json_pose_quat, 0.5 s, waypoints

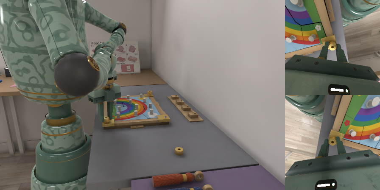R 200 -165 46, -2 3 -100, 86 51 0, 24. L 198 157 45, -1 -1 -100, -88 48 1, 25. Base. Camera 224 -917 357, 15 95 -29, 99 -16 -1
{"right": {"position": [0.200, -0.165, 0.046], "rotation": [0.017, -0.493, -0.870, -0.009], "gripper": 0.024}, "left": {"position": [0.198, 0.157, 0.045], "rotation": [0.006, 0.510, -0.860, -0.001], "gripper": 0.025}, "base": [0.000, 0.000, 0.000]}

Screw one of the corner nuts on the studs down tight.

{"right": {"position": [0.199, -0.164, 0.042], "rotation": [0.007, -0.884, -0.467, -0.010], "gripper": 0.000}, "left": {"position": [0.199, 0.158, 0.045], "rotation": [0.003, -0.031, -1.000, 0.002], "gripper": 0.000}}
